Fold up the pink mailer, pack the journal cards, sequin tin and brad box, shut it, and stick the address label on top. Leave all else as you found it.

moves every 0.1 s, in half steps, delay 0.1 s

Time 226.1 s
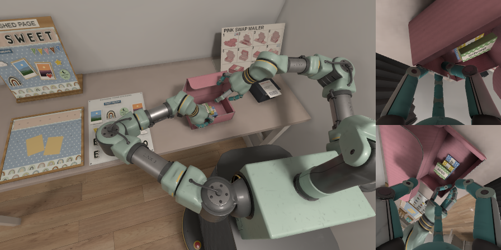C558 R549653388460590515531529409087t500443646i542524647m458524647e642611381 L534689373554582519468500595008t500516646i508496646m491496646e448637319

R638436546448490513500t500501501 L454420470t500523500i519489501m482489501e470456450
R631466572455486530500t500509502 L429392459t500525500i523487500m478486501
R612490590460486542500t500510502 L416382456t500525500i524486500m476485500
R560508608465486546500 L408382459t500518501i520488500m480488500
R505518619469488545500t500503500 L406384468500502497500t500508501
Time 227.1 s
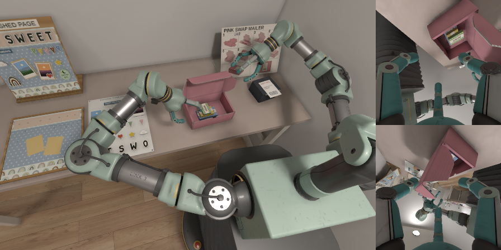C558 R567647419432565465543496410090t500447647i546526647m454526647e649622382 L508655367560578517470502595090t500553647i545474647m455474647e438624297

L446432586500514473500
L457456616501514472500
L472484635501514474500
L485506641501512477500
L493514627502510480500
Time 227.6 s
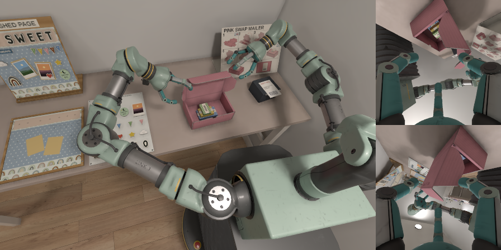C558 R564647423430561463544496410090t500447647i546526647m454526647e639623383 L499646386574567510480507598090t500553647i545474647m455474647e443623309

L496512590502506486500
R502498494 L501508551
hold
L502498504
hold
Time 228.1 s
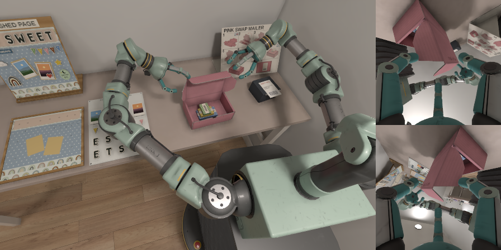C558 R564647423430561463544496410090t500447647i546526647m454526647e639623383 L499648401579560508485508598090t500553647i545474647m455474647e452624326

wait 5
R502498494
R502498494
hold
hold
R489506491497500497500 L516506500496498499500
R478514489493500496500 L526512504493496499500e511502512
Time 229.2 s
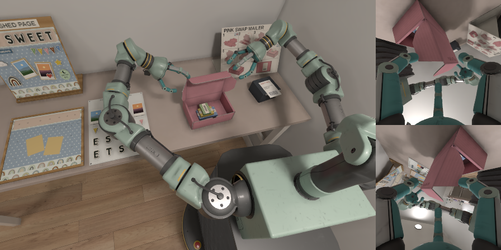C558 R564647423430561463544496410090t500447647i546526647m454526647e639623383 L498648401579561508484507598090t500553647i545474647m455474647e452624326

R466522484490500494500 L539520507490494499500
R464522484490500494500 L539522507490492499500
R468516482488504492500 L539516505490490499500
R473510479485506492500 L536510502489488498500
R477506477485508492500 L535502499487488499500
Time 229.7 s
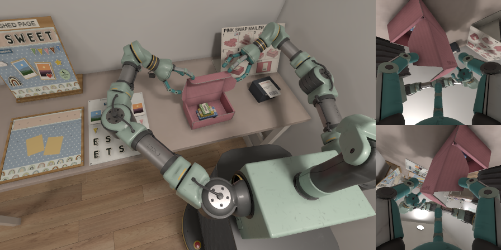C558 R558651421432561460543489410090t500447647i546526647m454526647e633624383 L504651402579560508480513597090t500553647i545474647m455474647e453625327

R477502477485508492500 L534500498486488498500
R476500479490504494500i499500500 L534500501489492501500
R473500482492500493500 L533500505492498501500
R472500483497496495500 L533500508495502503500
R475500480500492494500i498500500 L533500505496508505500
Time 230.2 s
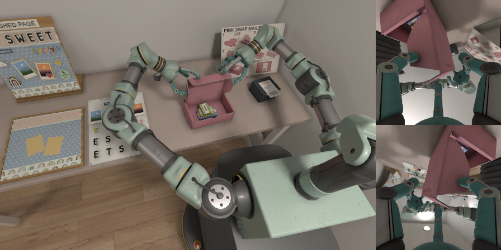C558 R553652418434561457539479410090t500447647i547527647m454526647e630625383 L510652403579561508474521594090t500553647i547473647m455474647e454626328

R485510463507480492500 L537510485501522511500
R495522442516464490500 L543520460507538519500i498501499
R503530423523450489500i497499500 L547530443511550523500
R507536419526446488500 L548532436513554525500
R508536427527456487500 L543536442513544527500
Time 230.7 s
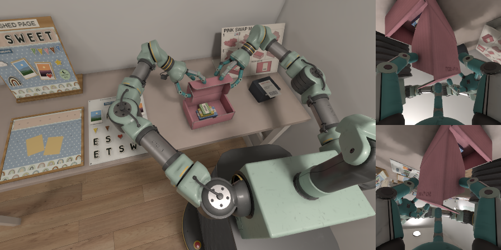C558 R550655411445567451552482417090t500447647i547527646m454526647e625623383 L517655399574568496488519598090t500553647i546473646m455474647e458624333

R507540440532470485500 L534538452516528530500i499501501
R508540451534484485500 L527540460519516533500
R507540456539490486500m501501499 L524538463521510534500
R507540458539490486500i498499500 L523540464521510537500
R507540461537492485500 L522540466520508538500i498501500
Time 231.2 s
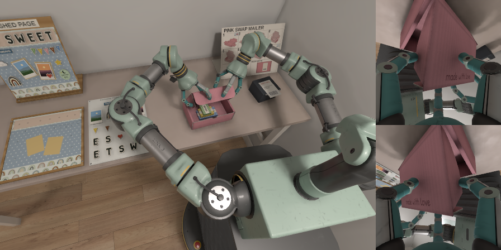C558 R552664399463582457567492427090t500447647i546527646m454526647e630622383 L523664390556582490507508599091t500553647i547473646m454473647e458621332

R511538472538502480500 L512538474518498540500
R515536483541516477500 L502536480517484544500
R519534493544526474500m501500501 L492534485519474546500i497501500m500501500
R521534497544528477500m501499501 L488534487521472545500m500501500
R524538497543520487500 L486538482528480538500
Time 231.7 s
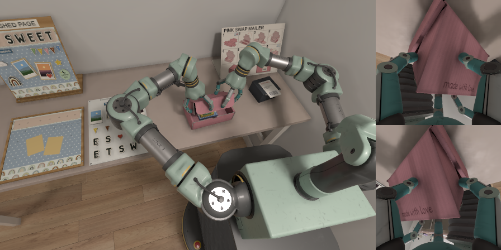C558 R554672395475595483565503424091t500446647i546527646m454527646e636620383 L523672385531595502503497600091t500553647i546474646m453473646e458617332

R525540496538508499500i501500500 L487540481530492526500i501499500m502501500
R522534496520500502500 L488534484515500513500t500499500
R515526498500496497500t500502499 L491524492497504503500m503502500
R510520501487496494500t500503499m502498500 L493520496486504495500
R507520501484496494500t500502500i499499500m501499500 L494518498484504494500t500500501i503498500m500501500
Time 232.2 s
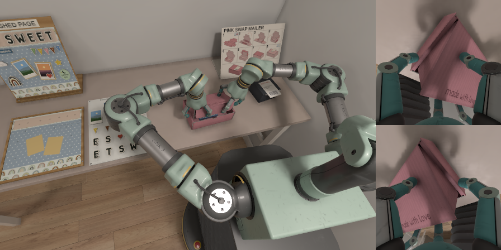C558 R558679395478597505560517422092t500444647i545526646m454527647e640619383 L521679383514597517498483598092t500555646i545474646m453472646e457616330

R507518498486496495500t500500501i499500500m500499500 L497516495487504494500t500501500
R510512498489496498500t500499501i500501500m499500500 L495512493488504495500t500503500i504498500m498501501
R511510496490496496500t500497501i502501500m498500500 L497508492490504496500t500504500i504498500m497501501
R511508496490496496500t500499500i501500500m500499500 L497506492490504496500t500504500m497501500
R511508496490496496500t500499500i502501500m499499500 L498506490491504498500t500506500i504498500m496500500
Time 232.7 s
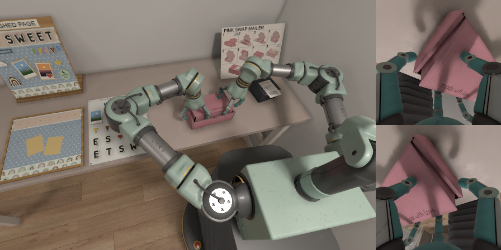C558 R559681395480598497563511423095t500443647i545527646m452529647e640621383 L520681382518598510501490599100t500558646i550471647m450470647e456618330

R510506495490496496500t500497500i504502500m497501500 L498504490491504498500t500505500m496500500
R511504494491496498500t500492500i510506500m492504500 L498502490491504498500t500507500i504497500m495498500
R511504494491496498500t500497501i505503500m496501500 L498500490493504496500i503498500m498498499
R511504494491496498500t500491500i508504500m494503500 L498502490493504496500t500507500i504498500m497497500
R508508494491498498500t500495500i503502500m498501500 L499506492493502496500m498498500
